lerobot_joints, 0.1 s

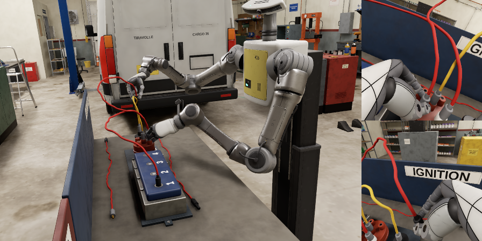R joints 29 54 -10 118 66 -72 55, 644 -273 272, 0 58 -81, 100 0 0, 4, tips 16 36 134, 17 65 135, 7 48 67, -11 47 60. L joints 22 12 -46 112 -15 -67 109, 624 -39 141, 41 -70 -58, -87 -50 -1, 5, tips 16 -36 134, 17 -65 135, 7 -49 68, -11 -46 60. Torso joints 829. Base. Camera 804 1258 604, -23 -93 -29, -96 26 -5
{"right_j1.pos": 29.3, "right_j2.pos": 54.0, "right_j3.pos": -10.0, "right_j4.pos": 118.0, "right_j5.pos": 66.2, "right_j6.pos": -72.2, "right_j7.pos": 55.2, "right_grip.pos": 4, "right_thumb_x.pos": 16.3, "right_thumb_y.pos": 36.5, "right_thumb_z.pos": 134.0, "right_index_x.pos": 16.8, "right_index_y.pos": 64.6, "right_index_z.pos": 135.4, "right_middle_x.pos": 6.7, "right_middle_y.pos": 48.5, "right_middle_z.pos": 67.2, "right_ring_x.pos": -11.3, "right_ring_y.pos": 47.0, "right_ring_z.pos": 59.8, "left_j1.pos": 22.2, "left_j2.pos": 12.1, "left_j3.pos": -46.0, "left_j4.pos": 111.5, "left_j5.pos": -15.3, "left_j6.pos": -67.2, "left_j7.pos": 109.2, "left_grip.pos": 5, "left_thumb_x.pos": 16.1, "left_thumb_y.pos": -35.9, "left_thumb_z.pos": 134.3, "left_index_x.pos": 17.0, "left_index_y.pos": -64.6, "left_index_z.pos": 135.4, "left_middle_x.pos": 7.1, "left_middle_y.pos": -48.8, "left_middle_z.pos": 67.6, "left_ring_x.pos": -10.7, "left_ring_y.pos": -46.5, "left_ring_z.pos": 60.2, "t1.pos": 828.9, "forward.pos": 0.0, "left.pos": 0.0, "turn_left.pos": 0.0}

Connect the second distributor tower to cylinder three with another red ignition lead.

{"right_j1.pos": 29.2, "right_j2.pos": 53.9, "right_j3.pos": -10.0, "right_j4.pos": 118.0, "right_j5.pos": 66.2, "right_j6.pos": -72.1, "right_j7.pos": 55.1, "right_grip.pos": 0, "right_thumb_x.pos": 16.2, "right_thumb_y.pos": 54.5, "right_thumb_z.pos": 128.0, "right_index_x.pos": 19.8, "right_index_y.pos": 45.4, "right_index_z.pos": 128.3, "right_middle_x.pos": 6.6, "right_middle_y.pos": 48.5, "right_middle_z.pos": 67.2, "right_ring_x.pos": -11.5, "right_ring_y.pos": 47.1, "right_ring_z.pos": 59.4, "left_j1.pos": 22.2, "left_j2.pos": 12.0, "left_j3.pos": -45.9, "left_j4.pos": 111.5, "left_j5.pos": -15.4, "left_j6.pos": -67.2, "left_j7.pos": 109.3, "left_grip.pos": 5, "left_thumb_x.pos": 16.3, "left_thumb_y.pos": -36.1, "left_thumb_z.pos": 134.1, "left_index_x.pos": 16.9, "left_index_y.pos": -66.0, "left_index_z.pos": 135.5, "left_middle_x.pos": 7.1, "left_middle_y.pos": -48.8, "left_middle_z.pos": 67.7, "left_ring_x.pos": -10.7, "left_ring_y.pos": -46.4, "left_ring_z.pos": 60.3, "t1.pos": 829.0, "forward.pos": -0.2, "left.pos": 0.0, "turn_left.pos": 0.0}
